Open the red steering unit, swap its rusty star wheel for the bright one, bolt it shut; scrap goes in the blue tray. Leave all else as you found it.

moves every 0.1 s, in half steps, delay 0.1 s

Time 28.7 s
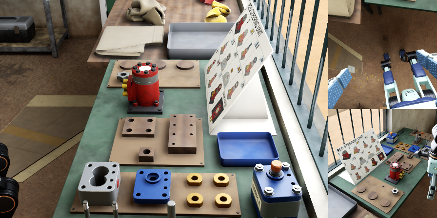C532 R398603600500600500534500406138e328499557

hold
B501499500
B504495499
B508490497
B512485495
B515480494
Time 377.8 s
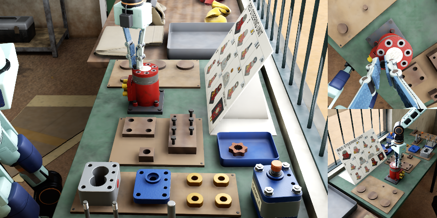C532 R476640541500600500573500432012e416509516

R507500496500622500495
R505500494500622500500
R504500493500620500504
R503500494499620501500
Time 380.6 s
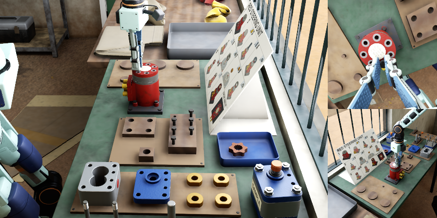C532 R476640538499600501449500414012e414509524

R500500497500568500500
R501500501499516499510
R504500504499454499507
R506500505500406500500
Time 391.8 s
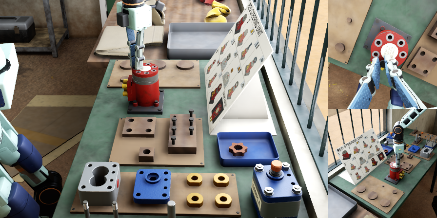C532 R476640540499600500546501411012e416509518

R505498494499620499500
R503498494499622499500
R500498494499622499500e485502533
R500498494500614500500
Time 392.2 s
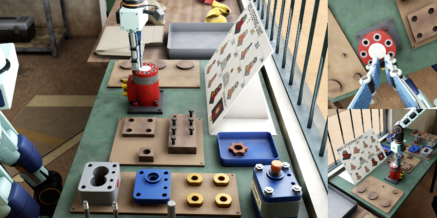C532 R476640538500600500450500414012e413509524

R501498499500570500500
R503498500500518500510
R504498504499454499507
R503500506499406499500
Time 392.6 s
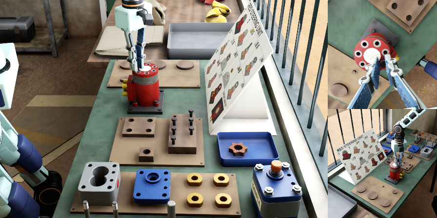C532 R476640539500600500453500412019e413509525

R503500506500384500500
R502500504500380500500
R500500506500382500500
R496500507500380500500
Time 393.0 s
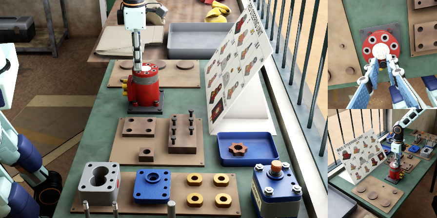C532 R477640540500600500539500408019e415509520

R496500504500382500500
R494500503500380500500
R494500503500382500500
R494500503500398500489
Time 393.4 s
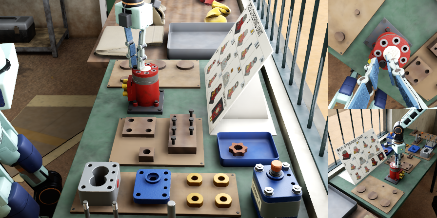C532 R476640541500600500593500464019e417509515

R499500501501482501500
R504500498501570501500
R508498497500612500500
R507498496499618499500
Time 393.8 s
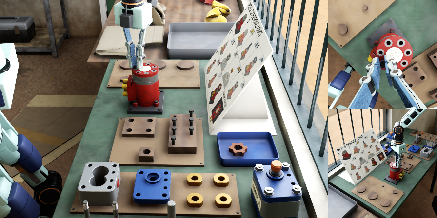C532 R476640541499600500580501439012e417509516

R507498496499620499495
R505498494500618500500
R503498494500618500500
R503500494500620500500
